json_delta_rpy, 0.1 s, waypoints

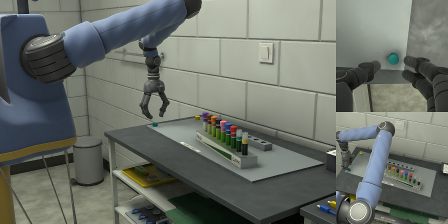R 683 163 71, 0 -1 -100, -100 10 0, 42, tips 0 -33 177, 15 32 178, -15 31 178. Camera -296 -1522 523, 52 83 -22, 84 -54 -3

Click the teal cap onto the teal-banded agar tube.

{"arm": {"position": {"x": -1.0, "y": 3.1, "z": -4.4}, "rotation": {"roll": 0.3, "pitch": -0.2, "yaw": 0.0}, "thumb": {"thumb_x": 0.0, "thumb_y": 0.0, "thumb_z": 0.1}, "index": {"index_x": 0.0, "index_y": 0.0, "index_z": -0.8}, "middle": {"middle_x": 0.0, "middle_y": -0.3, "middle_z": 0.0}}}
